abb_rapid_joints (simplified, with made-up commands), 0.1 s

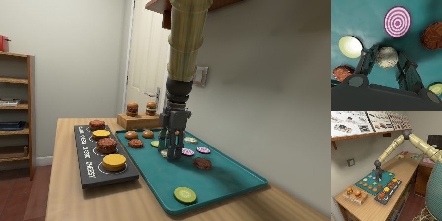R joints 122 16 35 98 -55 -48 56, 762 -75 25, 0 0 -100, -6 -100 0, 52. Torso joints 672. Base. Camera 415 -539 285, 54 81 -21, 84 -53 14
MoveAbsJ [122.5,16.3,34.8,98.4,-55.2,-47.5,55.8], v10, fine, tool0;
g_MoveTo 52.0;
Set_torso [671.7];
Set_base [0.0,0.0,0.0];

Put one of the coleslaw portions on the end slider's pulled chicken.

MoveAbsJ [123.6,16.6,35.1,98.5,-54.3,-48.5,55.3], v80, fine, tool0;
g_MoveTo 48.6;
Set_base [0.2,0.0,0.0];
